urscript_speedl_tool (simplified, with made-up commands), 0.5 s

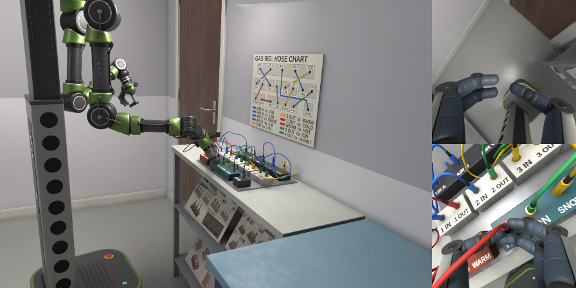R 24 439 1464, 56 81 15, -5 22 -97, 0, tips 0 -7 126, 12 13 132, -12 -2 126. L -498 276 1941, -9 94 33, 87 24 -44, 16, tips 0 17 130, 12 -16 131, -12 -16 130. Base. Camera 1334, 1 24 97, 100 -3 0

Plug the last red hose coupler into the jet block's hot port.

right: speedl(in_tool([0.001, -0.007, 0.003, 0.00, 0.00, 0.00]), a=5)
right: rq_move(255)
right: set_thumb([0.000, 0.000, 0.000])
right: set_index([0.000, 0.000, 0.000])
right: set_middle([0.000, 0.000, 0.000])
left: speedl(in_tool([0.000, 0.000, 0.000, 0.00, 0.00, 0.00]), a=5)
left: rq_move(222)
left: set_thumb([0.000, 0.000, 0.000])
left: set_index([0.000, 0.000, 0.000])
left: set_middle([0.000, 0.000, 0.000])
set_base([0.000, 0.000, 0.000])
